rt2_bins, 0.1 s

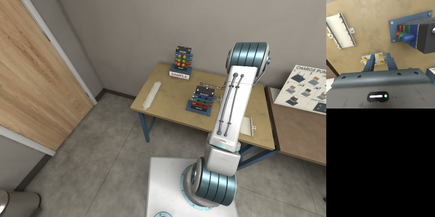R 598 -267 171, 4 -1 -100, 40 91 1, 33. Base. Camera -3 152 808, 59 2 -80, 3 -100 0

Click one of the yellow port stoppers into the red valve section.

0 128 127 125 132 134 105 179 128 128 128
